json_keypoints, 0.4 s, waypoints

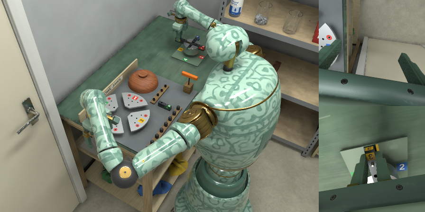R 600 -445 88, 0 0 -100, 9 -100 0, 16. L 422 420 169, -1 0 -100, -1 100 0, 110. Base. Camera -203 908 1178, 38 -56 -74, -81 -59 2
{"right": {"points": [599.4, -444.9, 207.8, 598.1, -427.4, 87.8, 601.4, -462.7, 87.8]}, "left": {"points": [423.2, 419.5, 288.5, 421.6, 484.7, 168.6, 422.8, 354.7, 168.4]}, "base": [0.0, 0.0, 0.000]}

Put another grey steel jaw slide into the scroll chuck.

{"right": {"points": [589.1, -445.9, 208.1, 588.2, -436.1, 88.1, 590.1, -456.0, 88.1]}, "left": {"points": [422.7, 419.9, 288.5, 421.2, 485.1, 168.6, 422.5, 355.1, 168.4]}, "base": [0.0, -0.1, 0.000]}
